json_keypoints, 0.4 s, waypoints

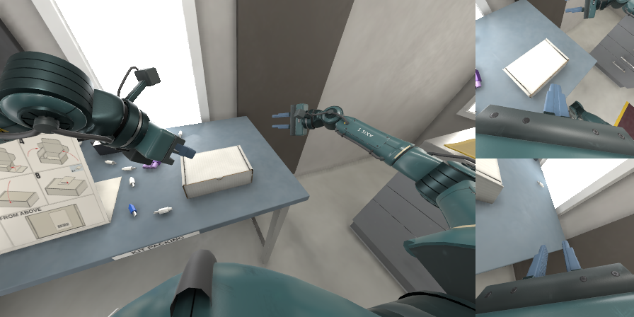R 663 -287 131, 71 60 -36, 48 -5 87, 29. L 398 36 229, 41 -49 -77, -77 -64 0, 0. Base. Camera 112 -18 449, 74 -15 -66, -20 -98 0
{"right": {"points": [577.2, -359.6, 173.9, 650.6, -286.0, 109.1, 674.5, -288.4, 152.1]}, "left": {"points": [349.0, 95.5, 320.8, 390.1, 30.0, 228.6, 405.5, 42.7, 228.5]}, "base": [0.0, 0.0, 0.000]}

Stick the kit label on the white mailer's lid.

{"right": {"points": [577.0, -358.7, 174.3, 650.3, -285.2, 109.4, 674.2, -287.5, 152.4]}, "left": {"points": [349.2, 96.6, 320.3, 390.1, 30.8, 228.1, 405.7, 43.7, 228.0]}, "base": [1.8, 20.2, 0.008]}
